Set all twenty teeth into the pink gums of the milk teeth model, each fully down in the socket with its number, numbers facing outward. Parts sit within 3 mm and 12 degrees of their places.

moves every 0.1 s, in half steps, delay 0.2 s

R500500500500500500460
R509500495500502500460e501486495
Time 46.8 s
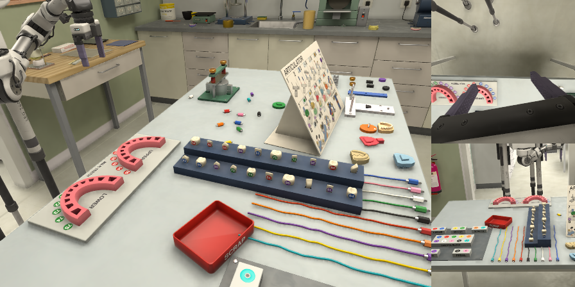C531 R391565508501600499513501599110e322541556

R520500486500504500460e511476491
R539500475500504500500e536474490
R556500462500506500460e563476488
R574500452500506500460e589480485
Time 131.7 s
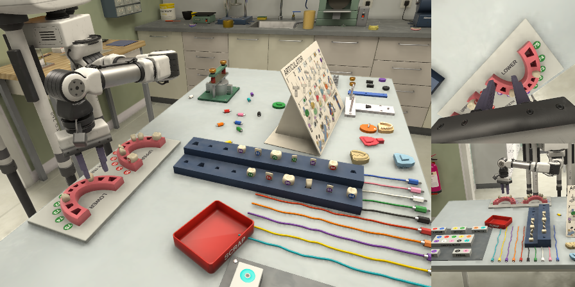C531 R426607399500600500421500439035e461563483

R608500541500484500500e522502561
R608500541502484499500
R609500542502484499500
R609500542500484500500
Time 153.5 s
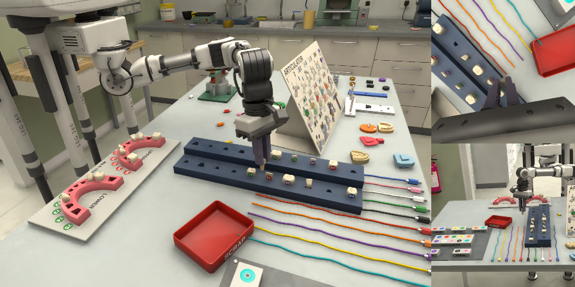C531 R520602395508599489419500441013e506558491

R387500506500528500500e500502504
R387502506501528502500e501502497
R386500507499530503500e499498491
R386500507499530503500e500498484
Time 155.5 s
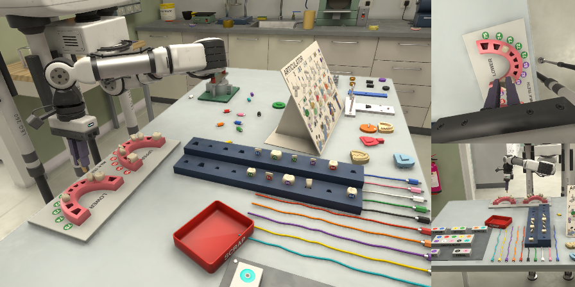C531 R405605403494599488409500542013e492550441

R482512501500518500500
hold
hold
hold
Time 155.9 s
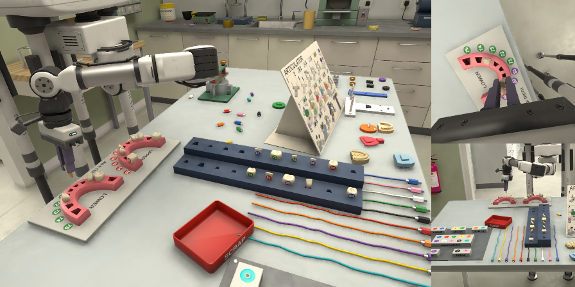C531 R399609404492599488417500556013e490552436

R503514501
R504526502
R501532502
R500530500
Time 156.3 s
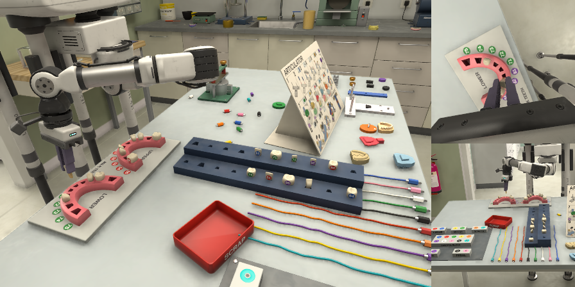C531 R399611404492599488417500556013e490554437

R500526500
R500524500
R500524500e499504498
R500524500
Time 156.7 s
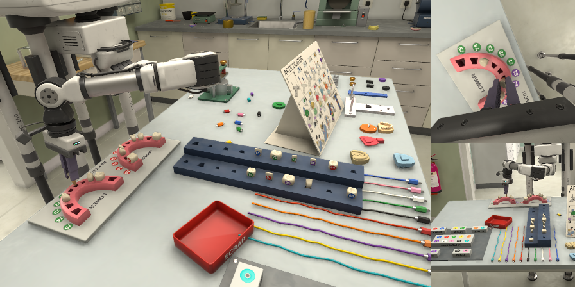C531 R399616404492599488417500556013e491556436

R500522500
R500520500
R500514500
hold
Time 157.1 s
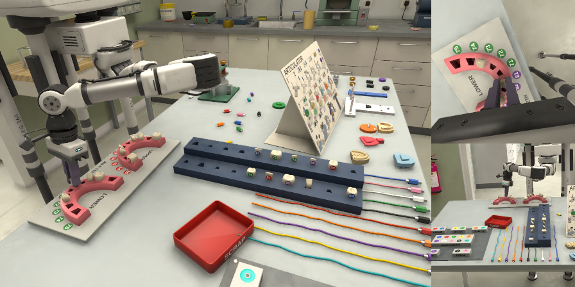C531 R399621404492599488417500556013e491558435

hold
R500504500
R500502500500500500510
hold
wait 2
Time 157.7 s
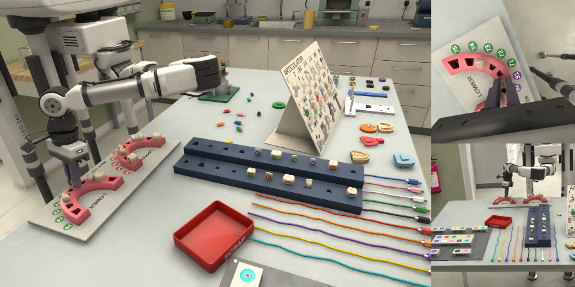C531 R399621404492599488417500556013e491558435

hold
hold
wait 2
R500484500
R503466501502498499512
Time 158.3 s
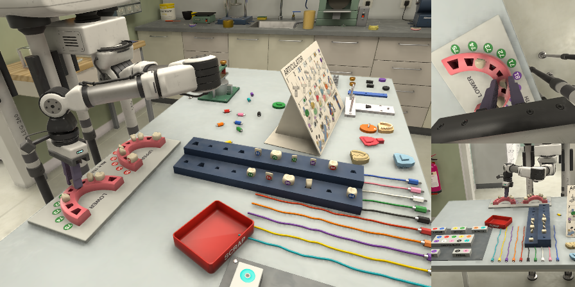C531 R399622404492599488417500556023e491558435

R512448500502490499500
R527438503502480499500e511464531
R558446503502470499500e531472561
R587464506502464499500e546486589
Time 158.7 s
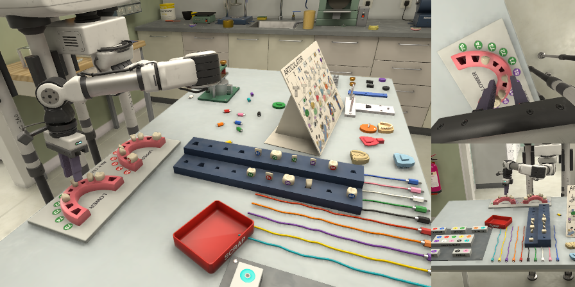C531 R402612405493599488413500550035e492553439

R605484508503462501500e548502604
R609494507504462500500e542510603
R608500506503462498500e533508599
R608500506503460498500e527508596
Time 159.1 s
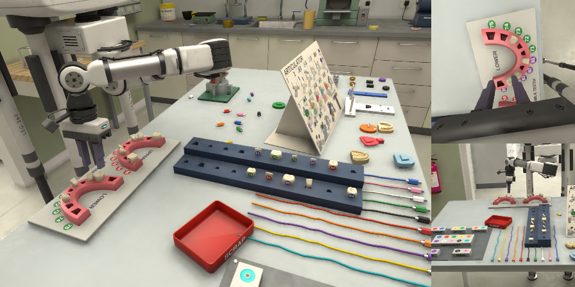C531 R421607406496599489403499526035e501553458

R609502507503460498500e520508593
R609502507504462500500e514506590
R609500507503462501500
R607500508502462499500
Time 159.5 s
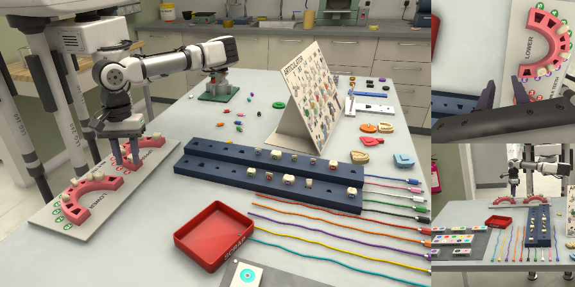C531 R444607407500600491400499498035e505554478

R607500508503462498500
R606500507504462500500e498500555
R606500507503460501500e495494550
R606500507503460501500
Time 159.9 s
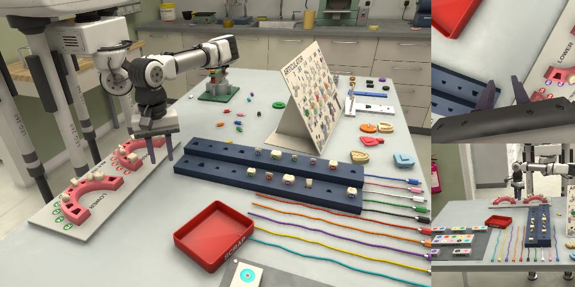C531 R466607408501600494404499471035e506556492

R607500508503462501500
R606500507503462501500e496502525
R606502507503462501500e497500518
R606506507503462501500e497498511
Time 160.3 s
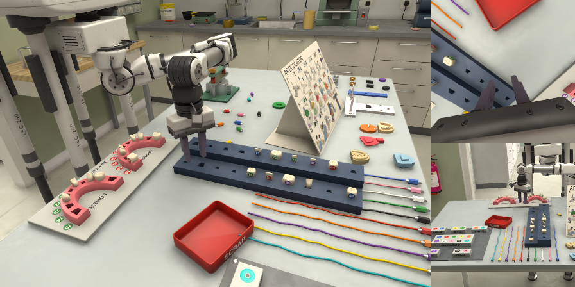C531 R488607409502600496416499445035e505557500

R604514506503462501500e500504507
R599524506503460501500e501508502
R585532506503460501500
R568534504503462501500
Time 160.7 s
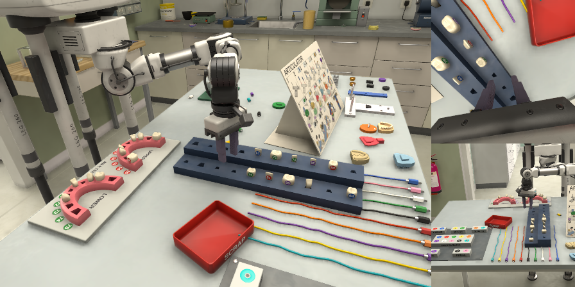C531 R510610411501600498435499424035e505557502

R548528502500462500500
R531522501500464500500
R514512501500476500500
hold
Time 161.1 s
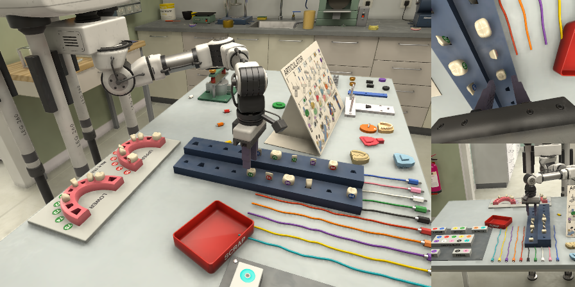C531 R521616411500600500458500409035e506561500

hold
hold
R497512502
R495526503e500508504
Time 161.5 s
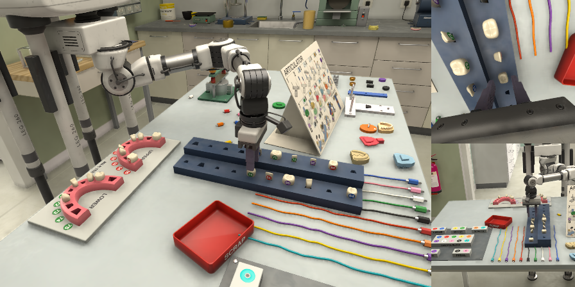C531 R521616411500600500462500408035e506561500

R497534502e501508502
R498532501
R500526500
R500518500
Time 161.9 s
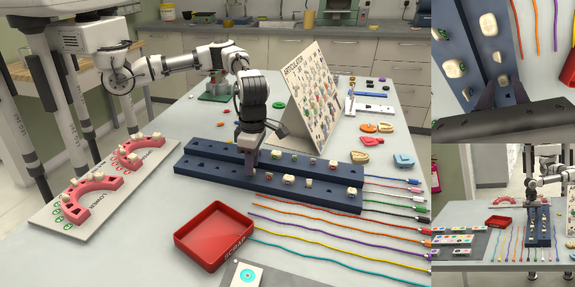C531 R521622412500600500461500408035e506563501

R500508500
hold
hold
R500500500500500500465
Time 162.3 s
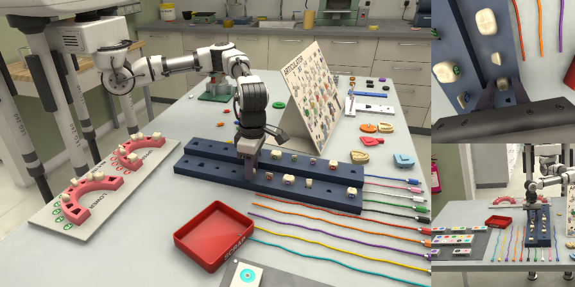C531 R521625412500600500461500408035e506565501

hold
hold
hold
hold
hold
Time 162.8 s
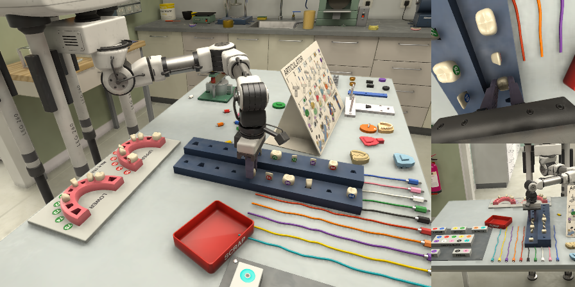C531 R521625412500600500461500408021e506565501

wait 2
R500486500
R500468500
R497444499500502500500
R489428497500506500500e495462496
R467420492500508500500e494456494
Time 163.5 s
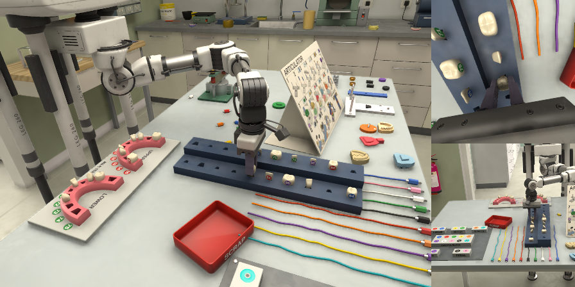C531 R521619412500600500461500408021e506562501

R441426486500508500500e494456490
R416448480501508502500e496468486
R402472476501508502500e498478478
R395490476500510500500e501488474
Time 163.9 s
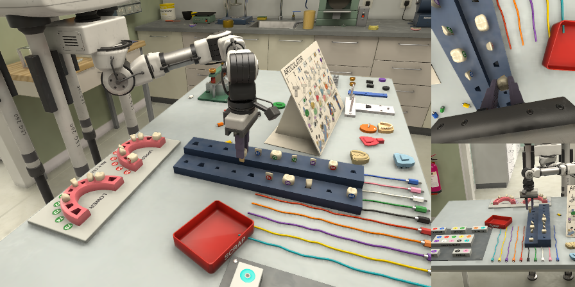C531 R510604409500600500456500410021e505554499

R394498474500510500500e501490467
R392500475500508500500e501490458
R394500474500508500500e500488453
R392500475500510500500e499488447
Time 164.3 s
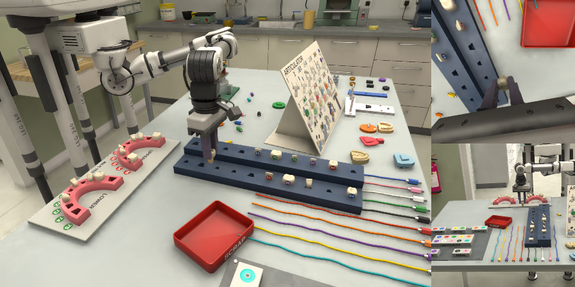C531 R488603404501600500450500413021e505551493

R392500475499510503500e496486442
R394500474499508503500
R393500473500508500500
R391500474500510500500e486484422
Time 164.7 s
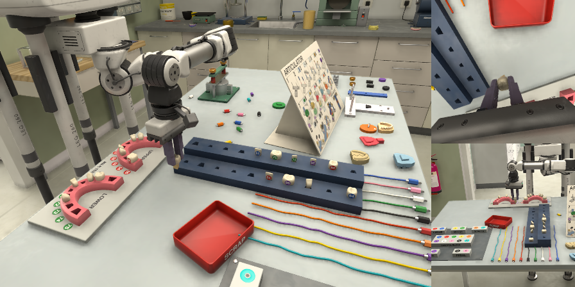C531 R465603399500600500445500417021e504548481

R392500475500510500500e481480421
R392500475498508501500e477484418
R394500474498508501500e471488412
R394500474500508500500e465488409
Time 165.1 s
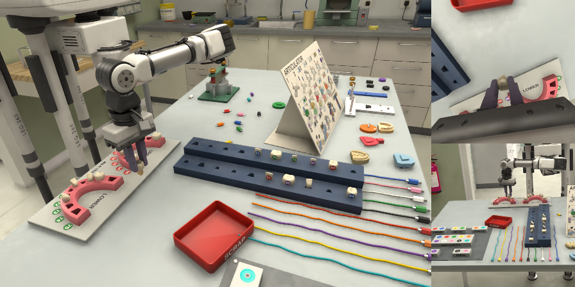C531 R443603394500600500439500420021e500545464

R392500475500510500500e458488409
R391504474498510501500
R397510475499508503500e456526405
R411520479501508502500e458536413
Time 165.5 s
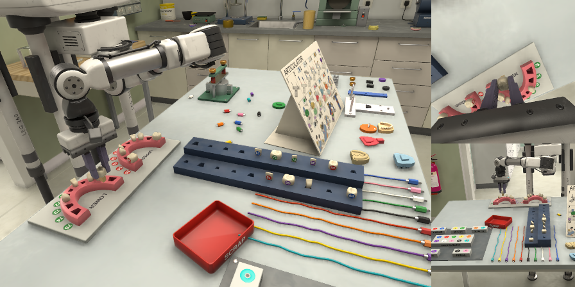C531 R421603389501600500434500425021e492542445

R424526482500510500500
R446524488498510501500
R465520493498508501500
R486512496
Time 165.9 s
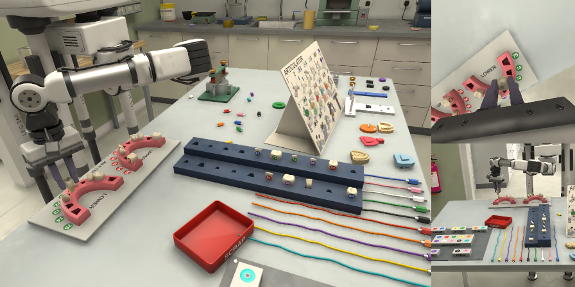C531 R405608386500600500429500429021e483548430

R496504498500502500500
hold
hold
R502512499
R503526498
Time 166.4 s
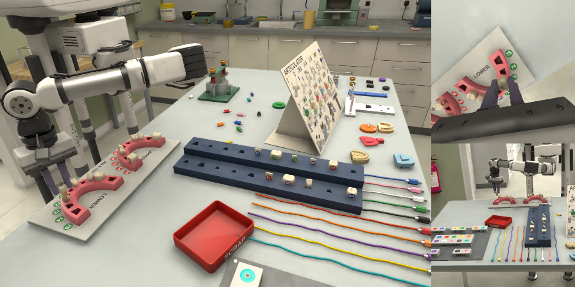C531 R403609385500600500428500431021e482549428

R502532499
R500530500
R500526500e501508497
R500524500e499502498
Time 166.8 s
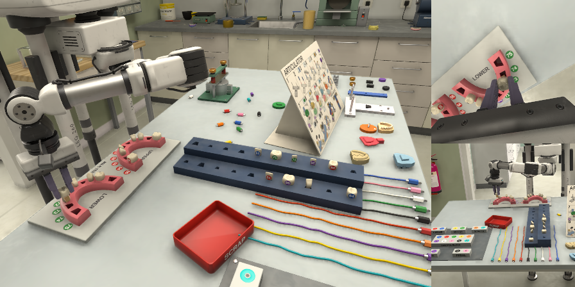C531 R403614385500600500428500431021e483552427

R500524500
R500524500
R500524500
R500522500
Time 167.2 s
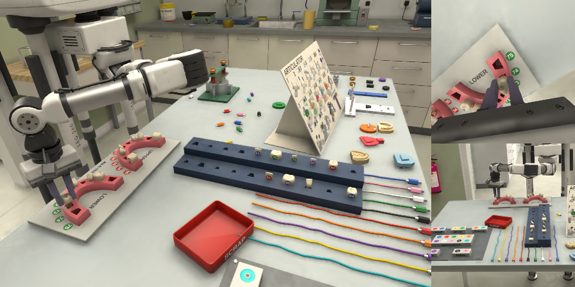C531 R403619385500600500428500431021e483553427

R499514498
hold
hold
R500504500
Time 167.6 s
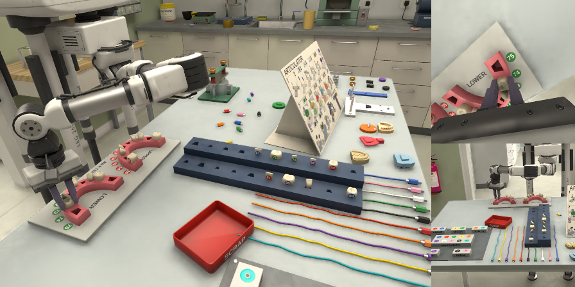C531 R403622385500600500428500431021e483554427

R500502500500500500510
hold
hold
hold
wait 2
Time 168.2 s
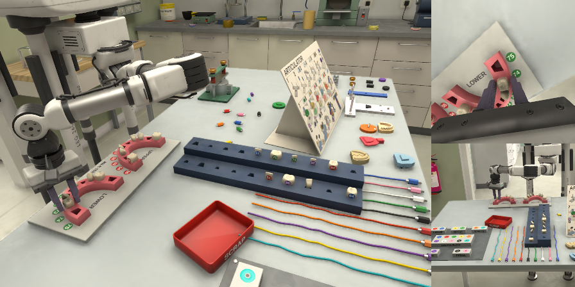C531 R403622385500600500428500431031e483554427

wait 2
R500484500
R502466499500500500509
R511446503500498500500
R527436507500496500500e516468530
R559446516500494500500e535472556
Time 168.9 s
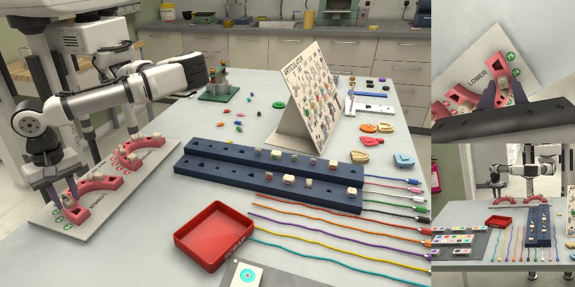C531 R404617385500600500428500431031e483552428

R587464525500492500500e554486580
R604484531500490500500e561502594
R607494532500492500500e556506599
R609500531500492500500e549512599
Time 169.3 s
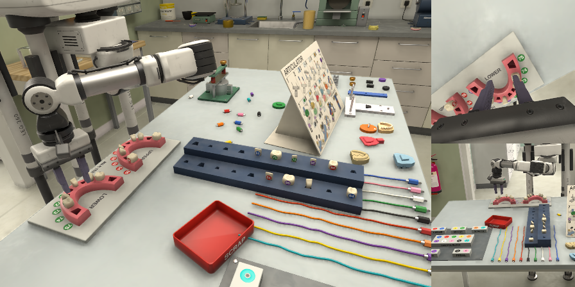C531 R417608389500600500432500427040e493549443

R609500531502492499500e544516597
R609502531502492499500e537518597
R607502532502492499500e529516597
R608500534500492500500e519510595
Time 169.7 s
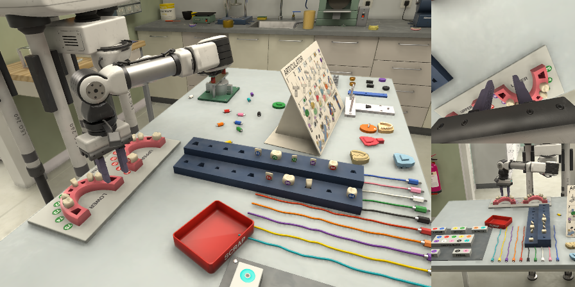C531 R440607395500600500436500423040e502552463

R608500534500492500500
R609500531500492500500
R608500529502490499500
R607500532502490499500e501508572
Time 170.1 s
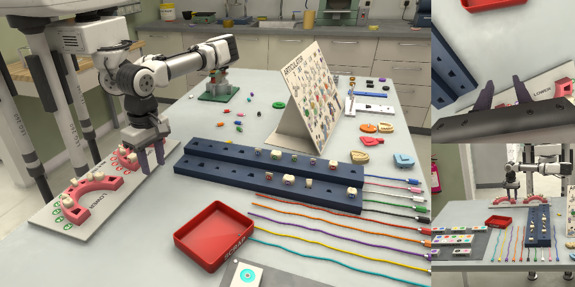C531 R462607402500600500440499420040e506555483

R607500532500492500500e498508567
R607500532500492500500e496508560
R607502532502492499500e496508551
R607502532502492499500e495508543
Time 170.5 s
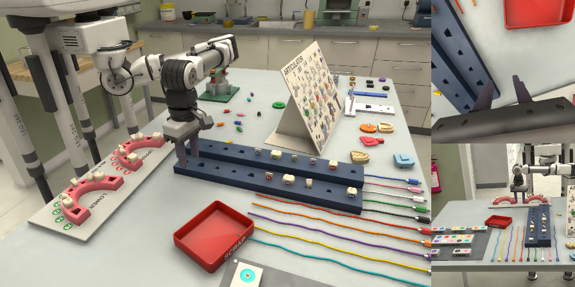C531 R484607408499600500446499416040e506558497

R606500530500492500500e495510535
R606500530500492500500e496506528
R607500532499492498500e496504521
R607500532501492497500e498506515
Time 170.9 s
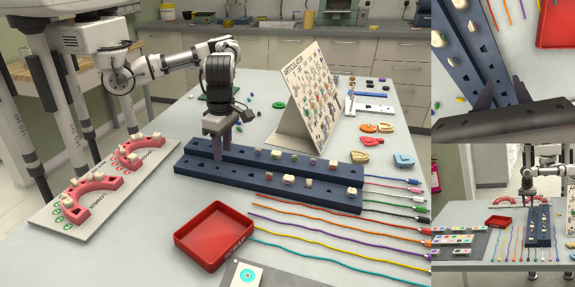C531 R507608414499600500451499413040e505559504

R604502531500492500500e500508507
R595508527500492500500e499502503
R580512522500492500500e500504500
R558512515501492497500
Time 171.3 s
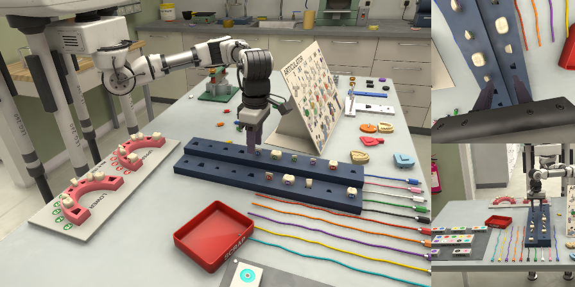C531 R529608420499600500456499410040e504561506

R536514509501492497500
R516510504
R505504501500498500500
hold
